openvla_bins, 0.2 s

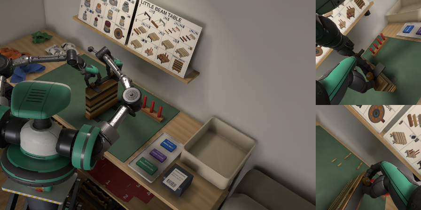R -267 -184 1862, -13 73 67, 53 -52 67, 27, tips 14 26 125, 24 68 125, 6 68 125, -9 40 61, -21 40 55. L -362 -116 1767, -14 73 67, -84 28 -47, 26, tips 16 -27 125, 24 -68 126, 6 -68 125, -10 -40 61, -22 -40 54. Base. Camera 2232, 14 -73 -67

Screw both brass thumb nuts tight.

128 128 128 138 69 75 80 128 126 128 128 127 128 128 129 128 128 128 129 128 128 129 128 128 128 138 70 75 80 128 130 128 128 128 128 128 128 128 128 128 128 128 128 128 128 128 128
